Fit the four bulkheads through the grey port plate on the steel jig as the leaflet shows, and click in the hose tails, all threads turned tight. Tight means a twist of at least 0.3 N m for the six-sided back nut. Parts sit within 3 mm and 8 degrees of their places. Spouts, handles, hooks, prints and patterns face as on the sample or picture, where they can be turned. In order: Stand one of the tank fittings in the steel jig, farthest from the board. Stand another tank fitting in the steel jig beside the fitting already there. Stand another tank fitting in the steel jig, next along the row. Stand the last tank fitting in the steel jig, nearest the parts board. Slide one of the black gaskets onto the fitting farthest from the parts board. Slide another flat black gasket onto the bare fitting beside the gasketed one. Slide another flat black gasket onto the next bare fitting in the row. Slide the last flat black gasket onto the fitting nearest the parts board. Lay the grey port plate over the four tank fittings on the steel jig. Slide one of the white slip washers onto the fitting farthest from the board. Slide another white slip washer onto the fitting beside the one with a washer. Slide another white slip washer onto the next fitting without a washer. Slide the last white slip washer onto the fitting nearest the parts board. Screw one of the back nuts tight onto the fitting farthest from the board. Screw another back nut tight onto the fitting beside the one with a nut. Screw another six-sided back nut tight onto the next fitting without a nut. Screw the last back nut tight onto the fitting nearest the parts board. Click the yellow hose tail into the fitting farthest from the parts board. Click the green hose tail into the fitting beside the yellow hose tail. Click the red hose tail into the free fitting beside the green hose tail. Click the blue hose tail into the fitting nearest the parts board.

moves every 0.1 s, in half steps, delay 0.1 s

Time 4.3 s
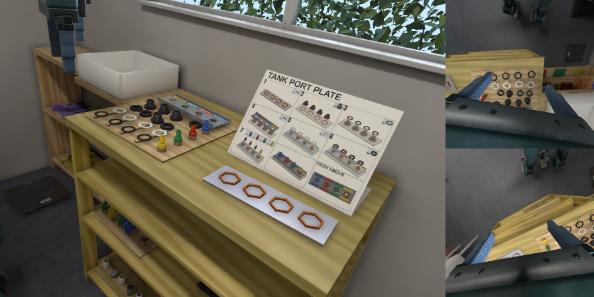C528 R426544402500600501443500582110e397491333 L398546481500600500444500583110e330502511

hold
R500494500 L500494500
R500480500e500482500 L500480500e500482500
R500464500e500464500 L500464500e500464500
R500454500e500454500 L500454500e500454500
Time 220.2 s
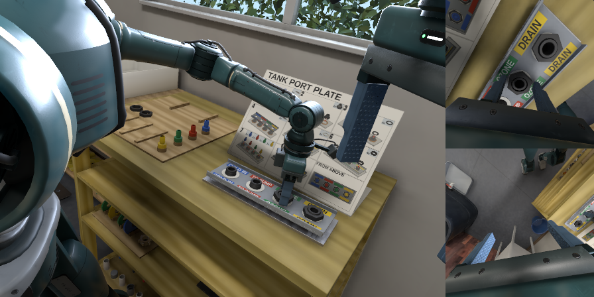C528 R535533300500600501479499598110e482480247 L552611407500600500475500403055e492544451

L500500500499432498500
L500500500500400500500
L498500501500390500500
L500500500500388500500e500502500
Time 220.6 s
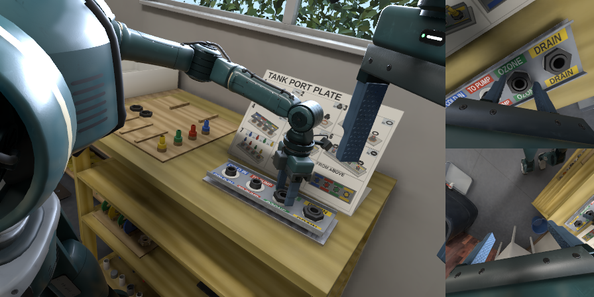C528 R535533300500600501479499598110e482480247 L552611407500600500526500403055e491545451

L498502501498388501500
L500500500498388501500
L500500500500390500500
L500500500500390500500e499504498
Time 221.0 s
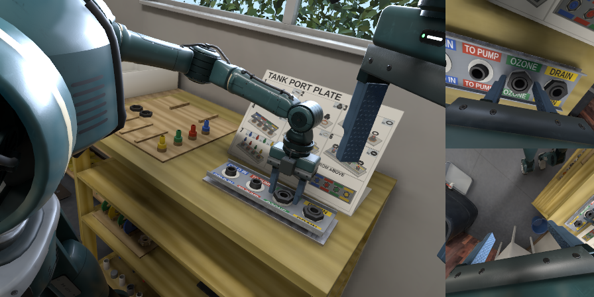C528 R535533300500600501479499598110e482480247 L552611407500600500588500452055e491546451

L500500500500388500500
L500500500500388500500
L500502500500388500500
L500500500498388501500e498504501
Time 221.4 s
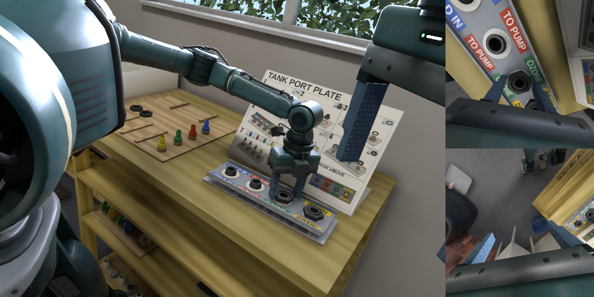C528 R535533300500600501479500598110e482480247 L552611407500600500596500529055e491548451

L500500500500390500500
L500500500500390500500
L500500500500388500500
L500500500500388500500e496504502
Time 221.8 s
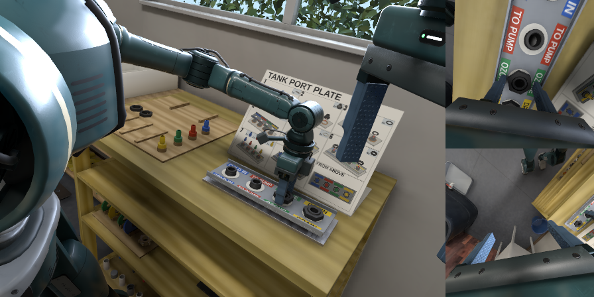C528 R535533300500600501479499598110e482480247 L552611407500600500545500589055e491550450

L500500500499388498500
L500500500499388498500
L498500501500388500500
L500500500498390501500
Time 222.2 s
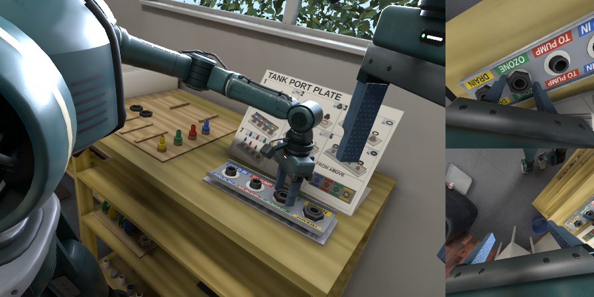C528 R535533300500600501479499598110e482480247 L552611407501600500466500594055e490551450

L500500500498390501500e499508498
L500500500500388500500
L500500500500388500500
L499502498500388500500
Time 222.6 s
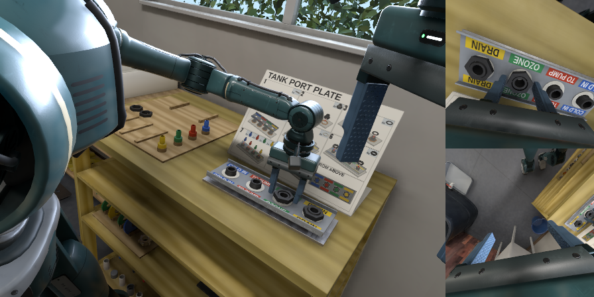C528 R535533300500600501479499598110e482480247 L552611407500600500409500541055e490554450

L500502500500388500500e497510497
L500500500500414500500
L501498502500456500500
L500500500
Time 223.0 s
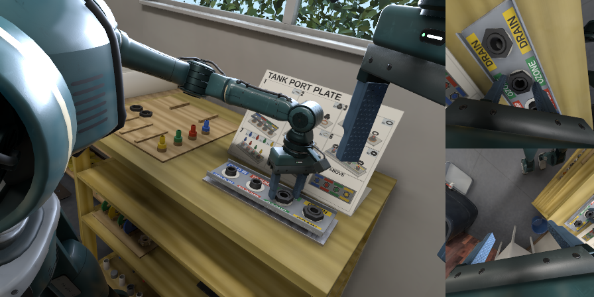C528 R535533300500600501479500598110e482480247 L552611407500600500403500475055e489556449

hold
L500500500500500500481
hold
hold
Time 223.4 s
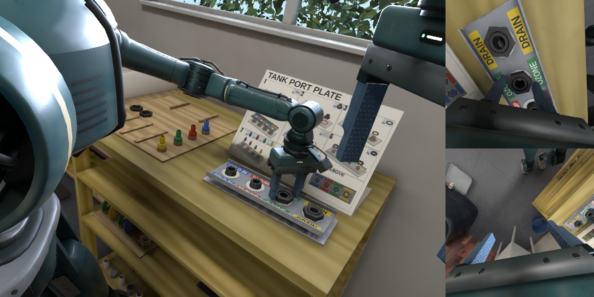C528 R535533300500600501479500598110e482480247 L552611407500600500404500473050e489556449

hold
hold
hold
L500500500500524500492
L500500500500568500500
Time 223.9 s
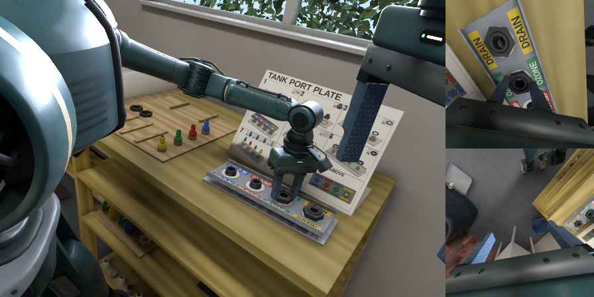C528 R535533300500600501479499598110e482480247 L552611407500600500403500474043e489556449

L500500500500600500500
L500500500500610500500e502484506
L500500500500612500500
L500500500500612500500
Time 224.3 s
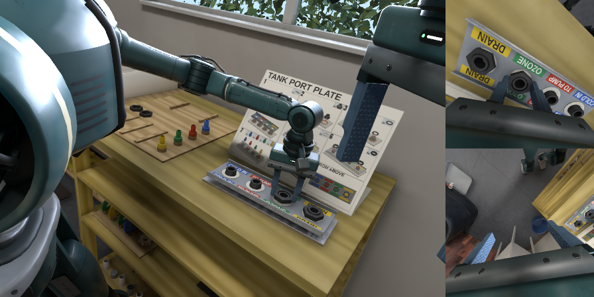C528 R535533300500600501479499598110e482480247 L552611407500600500409500542043e490554450

L500500500500612500500
L500500500500610500500e503486503
L500500500500612500500
L500500500500612500500
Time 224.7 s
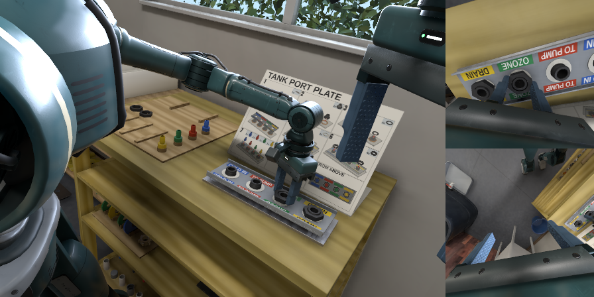C528 R535533300500600501479499598110e482480247 L552612407500600500467500594043e490552450

L500500500500612500500
L500500500500612500500e504488500
L500500500502612499500
L500500500502612499500
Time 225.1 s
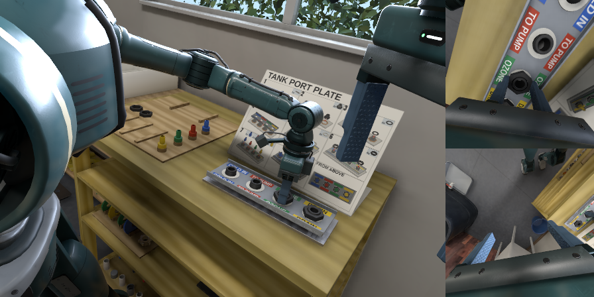C528 R535533300500600501479500598110e482480247 L552612407500600500546500589043e490550450

L500500500500612500500
L500500500500612500500
L500500500500610500500e504486500
L500500500502610499500
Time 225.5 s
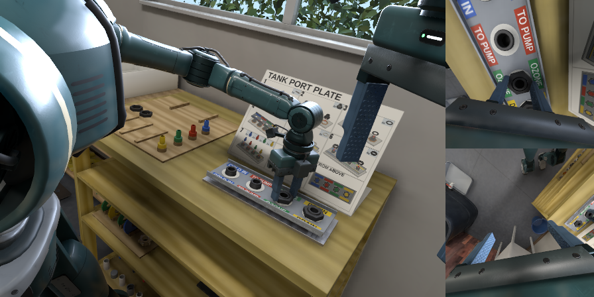C528 R535533300500600501479500598110e482480247 L552612407500600500596500528043e491549451

L500500500502612499500
L500500500500612500500
L502500499500612500500
L502500499500612500500e504490498
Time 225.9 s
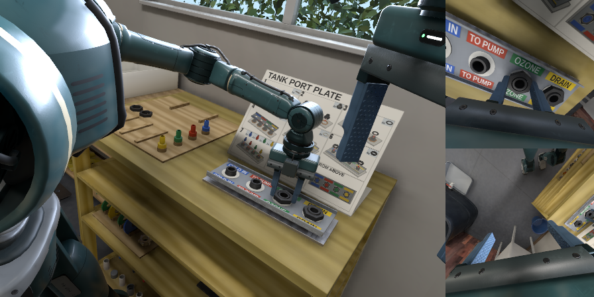C528 R535533300500600501479500598110e482480247 L552612407500600500587500451043e491547451

L502500499500612500500
L502500499501612497500
L502500499501612497500
L502500499500612500500
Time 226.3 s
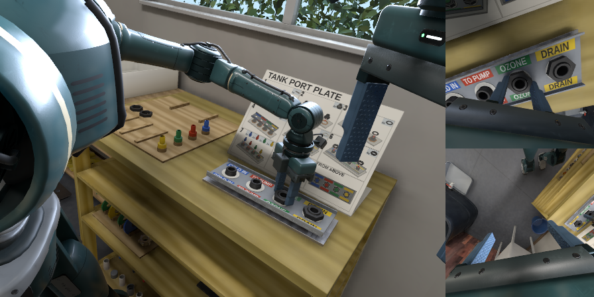C528 R535533300500600501479500598110e482480247 L552612407500600500525500403043e491546451

L502500499500586500500e501488502
L502500499499544498500
hold
hold
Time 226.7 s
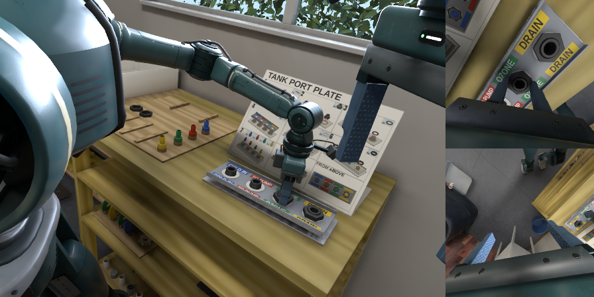C528 R535533300500600501479499598110e482480247 L552612407500600500475500403043e492544451

L502498499499500498512
hold
hold
hold
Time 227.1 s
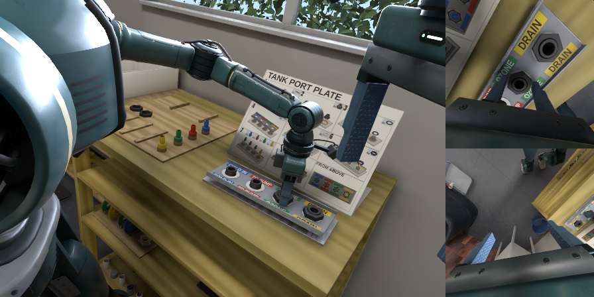C528 R535533300500600501479499598110e482480247 L552612407500600500475500403055e492544451

L498502501500492500500
L498502501500456500500
L500500500500414500500
L501500502500392500500
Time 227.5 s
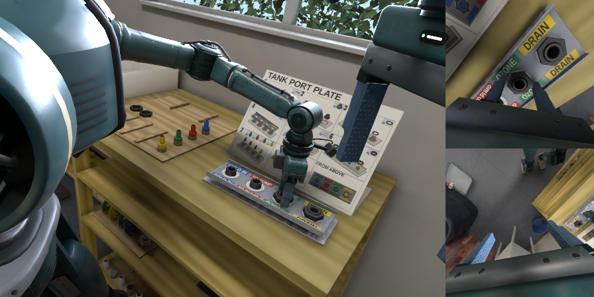C528 R535533300500600501479500598110e482480247 L552612407501600500496500400055e492544451

L500500500500390500500
L500500500500390500500e501504497
L500500500498388501500
L500500500498388501500
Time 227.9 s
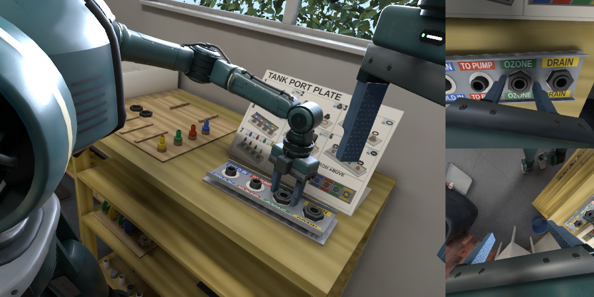C528 R535533300500600501479500598110e482480247 L552612407500600500569500427055e491546451

L498502501500388500500e498504501
L500500500500388500500
L500500500500388500500
L500500500500390500500
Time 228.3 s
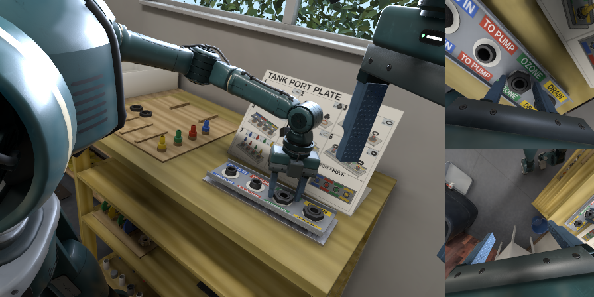C528 R535533300500600501479499598110e482480247 L552612407500600500600500500055e491547451

L500500500500390500500e499506498
L500500500498388501500
L500500500500388500500
L500502500500388500500e496504502
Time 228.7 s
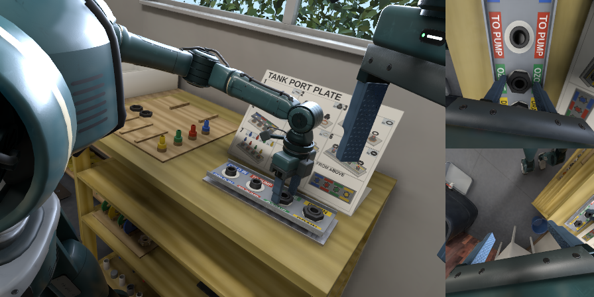C528 R535533300500600501479499598110e482480247 L552612407500600500569500572055e491549451

L500500500500388500500
L500500500500388500500
L499500498500390500500
L500500500499390498500
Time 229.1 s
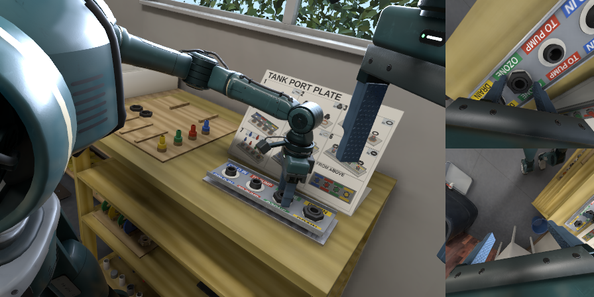C528 R535533300500600501479499598110e482480247 L552612407500600500496500600055e490551450

L500500500499388498500e496508502
L498502501500388500500
L500500500498388501500
L500500500498390501500
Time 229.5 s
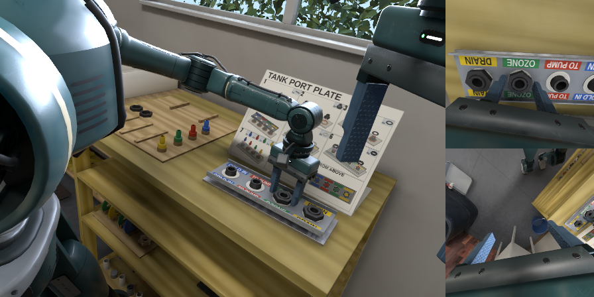C528 R535533300500600501479499598110e482480247 L552612407500600500425500567055e490553450

L500500500500388500500e497506499
L500500500502388499500
L500500500500396500500
L500502500500434500500
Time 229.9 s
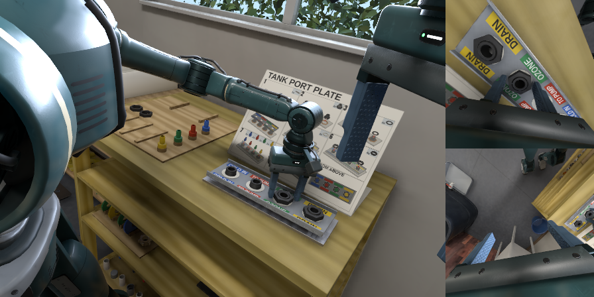C528 R535533300500600501479500598110e482480247 L552612407500600500400500493055e489555449

L500500500500474500500
hold
L500500500500500500481
hold
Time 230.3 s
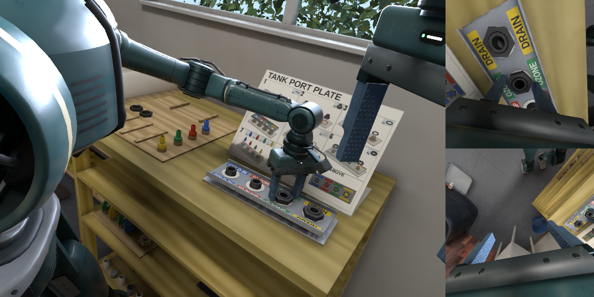C528 R535533300500600501479500598110e482480247 L552612407500600500404500473055e489556449

hold
hold
L500500500500508500500
L500500500500544500492
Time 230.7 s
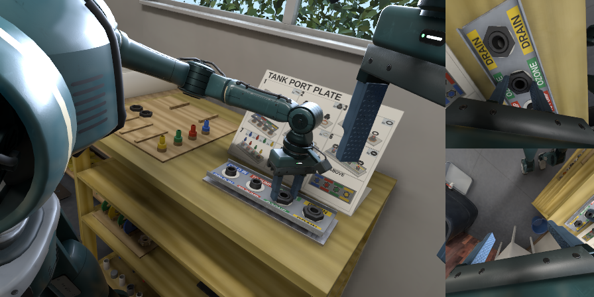C528 R535533300500600501479499598110e482480247 L552612407500600500404500473043e489556449

L500500500500584500500
L500500500500606500500e502486506
L500500500500608500500
L500500500500608500500
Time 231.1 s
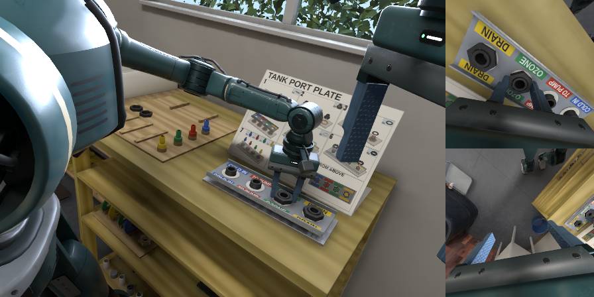C528 R535533300500600501479499598110e482480247 L552612407500600500405500532043e489555449

L500500500500610500500
L500500500500610500500e503486503
L500500500500610500500
L500500500500610500500
